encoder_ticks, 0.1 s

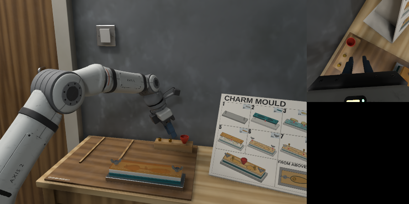R joints -8 39 65 -18 56 -137, 790 41 105, 39 -21 -90, -47 -88 0, 28. Torso joints 321. Base. Camera 50 -509 498, 72 63 -28, 66 -75 0
1960,2491,2789,1841,2681,491,28,321,0,0,2048

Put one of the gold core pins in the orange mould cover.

1949,2531,2744,1873,2622,360,28,322,0,0,2048
